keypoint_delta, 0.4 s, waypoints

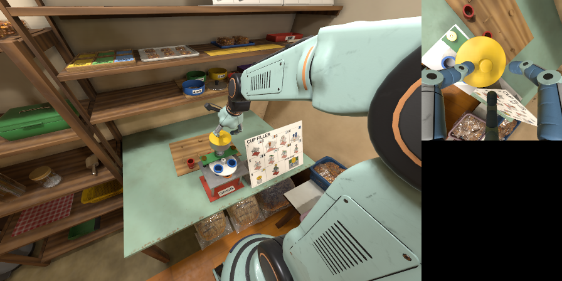R 58 389 471, -14 91 40, 73 -18 66, 59, tips 0 -38 147, 32 19 147, -32 19 147. Base. Head -24 44. Camera 1576, 0 70 72, 100 0 0

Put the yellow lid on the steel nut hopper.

R569498502505493542528479522t500500500i501500500m499501500 E501500
